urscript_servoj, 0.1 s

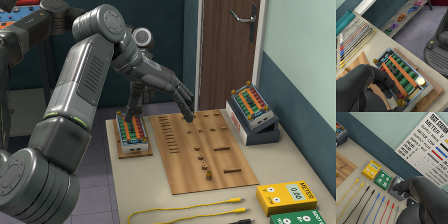R joints 126 56 -76 114 -91 98 -123, 435 -228 358, 0 0 -100, 100 0 0, 96, tips 15 -12 123, 21 106 124, 4 106 125, -13 107 122, -28 104 102. L joints 102 62 -107 86 131 -73 -88, 460 303 62, 0 0 -100, 20 98 0, 22, tips 15 -29 124, 24 -66 125, 6 -66 126, -10 -40 65, -21 -38 58. Torso joints 217. Base. Camera 300 -1028 856, 16 84 -52, 98 -19 0
servoj([2.2066, 0.9815, -1.3339, 1.9912, -1.5819, 1.7183, -2.1412]) # right
rq_move(0) # right
set_thumb([0.015, -0.012, 0.123]) # right
set_index([0.021, 0.106, 0.124]) # right
set_middle([0.004, 0.106, 0.125]) # right
set_ring([-0.013, 0.107, 0.122]) # right
set_little([-0.028, 0.104, 0.102]) # right
servoj([1.7821, 1.0763, -1.8643, 1.5019, 2.2938, -1.2820, -1.5283]) # left
rq_move(197) # left
set_thumb([0.015, -0.029, 0.124]) # left
set_index([0.024, -0.066, 0.125]) # left
set_middle([0.006, -0.066, 0.126]) # left
set_ring([-0.010, -0.040, 0.065]) # left
set_little([-0.021, -0.038, 0.058]) # left
set_torso([0.217])
set_base([0.000, 0.000, 0.0000])

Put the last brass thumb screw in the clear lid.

servoj([2.2030, 0.9832, -1.3357, 1.9936, -1.5842, 1.7151, -2.1407]) # right
servoj([1.8217, 1.0296, -1.9023, 1.5605, 2.2803, -1.1042, -1.2893]) # left
set_thumb([0.015, -0.028, 0.124]) # left
set_ring([-0.010, -0.040, 0.066]) # left
set_little([-0.021, -0.038, 0.059]) # left
set_torso([0.218])
